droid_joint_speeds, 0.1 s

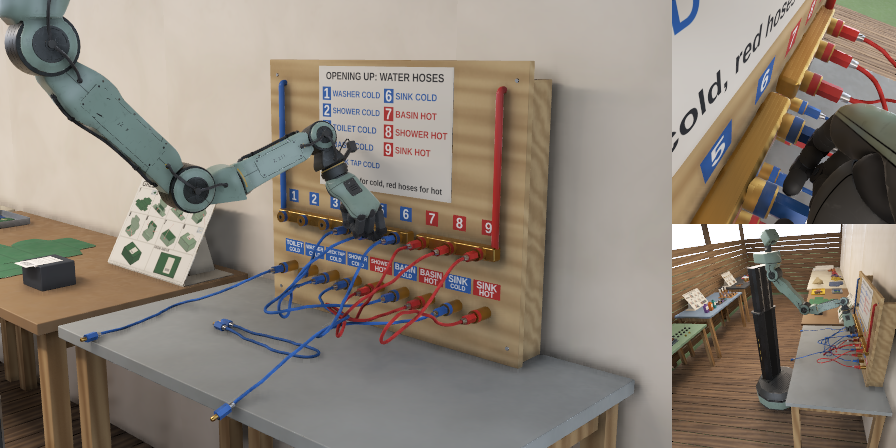R joints -17 38 73 -19 -92 82, 770 165 245, 14 36 -92, 47 -84 -26, 12, tips 19 35 129, 23 78 132, 8 54 77, -14 51 69. Torso joints 781. Base. Camera 156 -1728 683, 27 94 -20, 96 -28 -1

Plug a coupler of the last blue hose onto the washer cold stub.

[0.08, -0.11, 0.53, 0.04, -0.36, -0.24, 0.82, 0.005, -0.003, -0.010, 0.005, -0.009, 0.000, 0.000, 0.000, 0.019, 0.000, -0.004, 0.023, 0.000, 0.000, 0.000, 0.00]
